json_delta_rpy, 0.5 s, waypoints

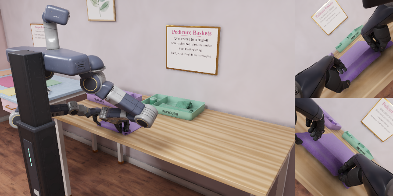R 379 -88 23, 26 3 -97, 95 17 26, 0, tips 16 36 125, 26 49 125, 4 52 126, -13 48 121, -28 49 109. L 367 73 43, 40 -4 -92, -90 18 -40, 28, tips 15 -25 125, 21 -68 125, 4 -68 125, -13 -69 121, -28 -70 109. Base. Camera -721 -1155 751, 75 58 -32, 61 -79 -2

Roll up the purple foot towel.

{"right": {"position": {"x": 0.8, "y": -0.8, "z": -2.2}, "rotation": {"roll": -0.1, "pitch": 0.0, "yaw": -0.1}, "thumb": {"thumb_x": 1.3, "thumb_y": 26.5, "thumb_z": -10.8}, "index": {"index_x": -5.9, "index_y": -12.9, "index_z": -5.9}, "middle": {"middle_x": 0.6, "middle_y": -6.7, "middle_z": -3.3}, "ring": {"ring_x": 0.1, "ring_y": 0.5, "ring_z": 0.2}, "little": {"little_x": 0.1, "little_y": 0.8, "little_z": -0.1}}, "left": {"position": {"x": -1.0, "y": -0.2, "z": -17.0}, "grip": 0.31, "thumb": {"thumb_x": -0.1, "thumb_y": -0.5, "thumb_z": -0.4}, "index": {"index_x": 0.0, "index_y": -1.0, "index_z": 0.0}, "middle": {"middle_x": 0.0, "middle_y": -1.0, "middle_z": 0.0}, "ring": {"ring_x": 0.0, "ring_y": -1.0, "ring_z": 0.0}, "little": {"little_x": 0.0, "little_y": -1.1, "little_z": 0.1}}}
